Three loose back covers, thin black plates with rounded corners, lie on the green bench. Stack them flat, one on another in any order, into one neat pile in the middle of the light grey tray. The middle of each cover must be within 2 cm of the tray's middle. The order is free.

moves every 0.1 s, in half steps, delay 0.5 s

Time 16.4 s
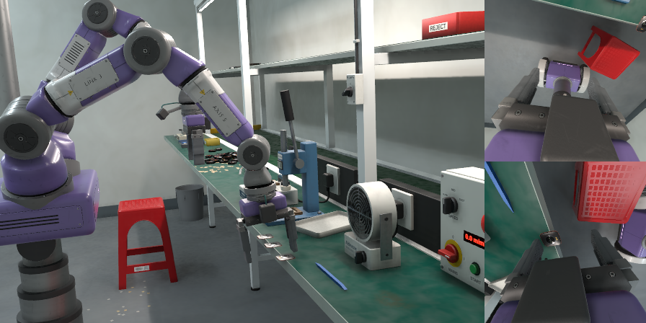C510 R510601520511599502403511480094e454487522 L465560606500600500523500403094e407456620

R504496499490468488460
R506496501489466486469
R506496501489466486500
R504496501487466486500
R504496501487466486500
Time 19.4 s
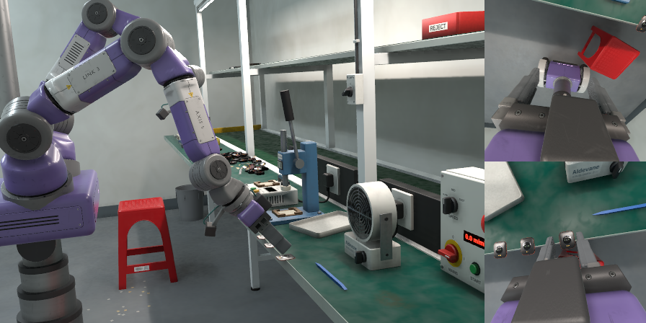C510 R517596521562577515524500403042e452483526 L465560606500600500523500403094e407456620

R500504500
R500502500
R500502500500500500489
R500500500
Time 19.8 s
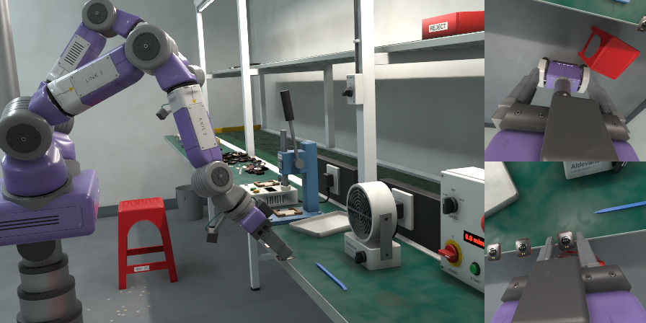C510 R518601521562577515523500403042e454487527 L465560606500600500523500403094e407456620

hold
hold
R500498500
R502492502
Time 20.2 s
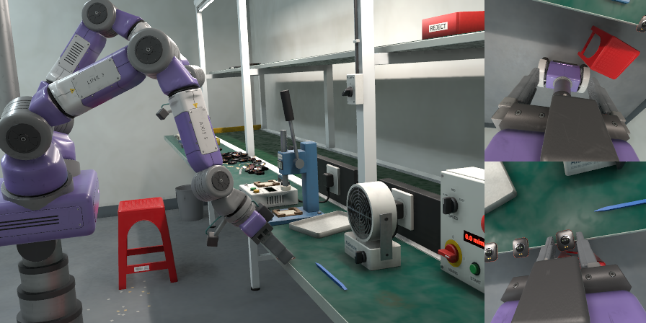C510 R518602521562577515523500403042e455489527 L465560606500600500523500403094e407456620

R509484502
R519474505
R529470505
R521480504
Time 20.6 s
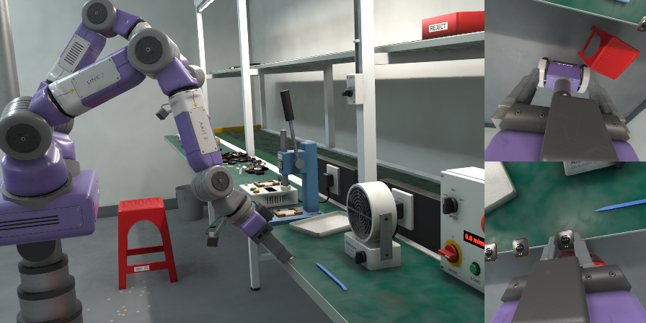C510 R518602521562577515523500403032e455489527 L465560606500600500523500403094e407456620

hold
hold
hold
R512482520
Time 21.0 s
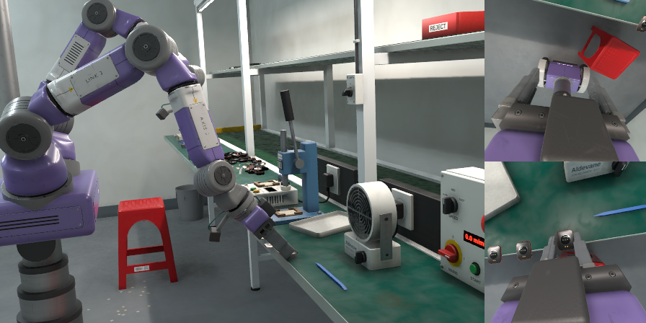C510 R520599521562577515523500403032e454486526 L465560606500600500523500403094e407456620

R524468544
R534474565
R540492576
R545500581
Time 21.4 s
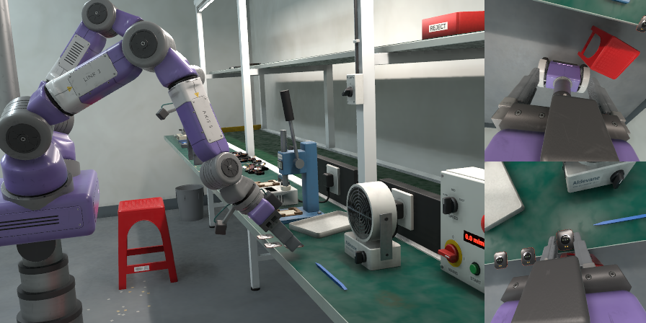C510 R523596522562577515523500403032e453485525 L465560606500600500523500403094e407456620

R546502583
R543500582
R543498582
R545498579502500498500
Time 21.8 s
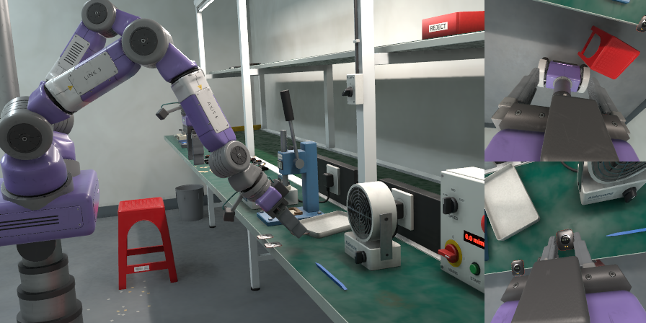C510 R529591533562577515523500403032e452483529 L465560606500600500523500403094e407456620

R543500580
R538504572
R534510563
R526524544
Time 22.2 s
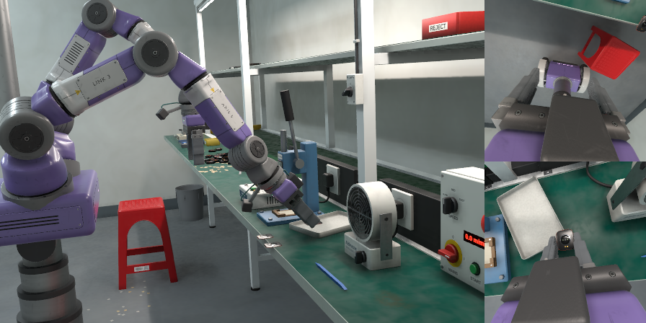C510 R540592553562577515523500403032e455490539 L465560606500600500523500403094e407456620

R515532528
R506528513
R503518504
R502510500
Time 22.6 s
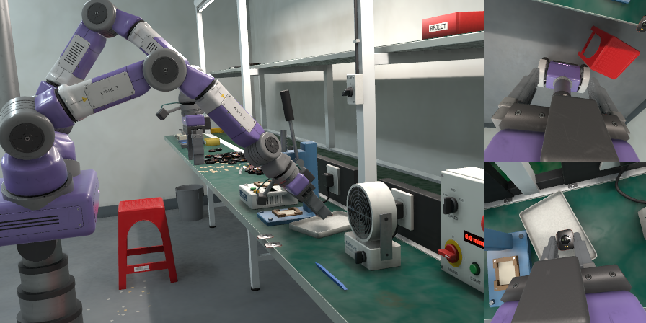C510 R549593569563576515523500403032e457499545 L465560606500600500523500403094e407456620

R500506500500500500510
R500504500
hold
hold
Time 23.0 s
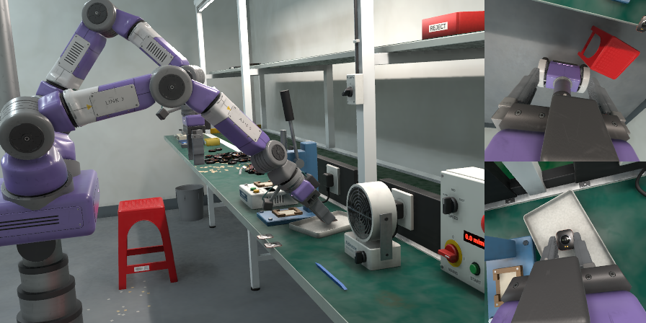C510 R551599573563576515523500403032e459506548 L465560606500600500523500403094e407456620

hold
hold
hold
hold
